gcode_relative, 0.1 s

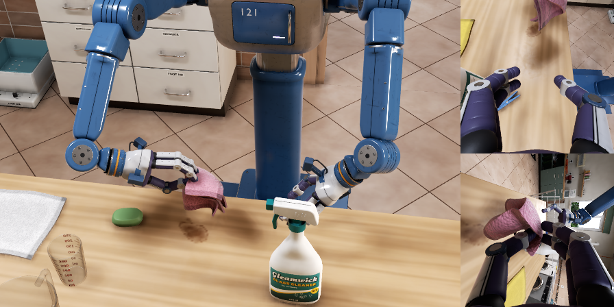R 608 -98 158, -22 91 -36, -3 36 93, 6, tips 0 -10 144, 12 14 147, -12 12 146. L 610 126 104, 0 -71 -71, -100 0 0, 54, tips 0 36 145, 12 -35 147, -12 -35 147. Camera 1586 227 1113, -73 -17 -66, -19 98 -5

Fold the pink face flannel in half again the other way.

T1 G91 G1 X0.0 Y2.7 Z7.1 A1.4 B0.0 C1.0 S0.4
T2 G91 G1 X0.0 Y0.0 Z0.0 A0.0 B0.0 C0.0 S54.6
